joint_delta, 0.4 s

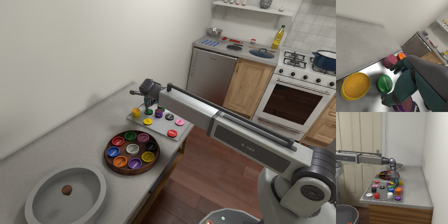R joints 31 90 247 -33 -73 65, 688 -482 904, -1 0 -100, -1 -100 0, 64, tips 15 8 122, 24 88 123, 6 87 123, -8 32 78, -18 32 70. Torso joints 601. Camera 508 419 1565, 5 -80 -60, -99 -13 9

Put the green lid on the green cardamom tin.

R501480499497521511501t500499500i500500500m500499500r500500499l500500501
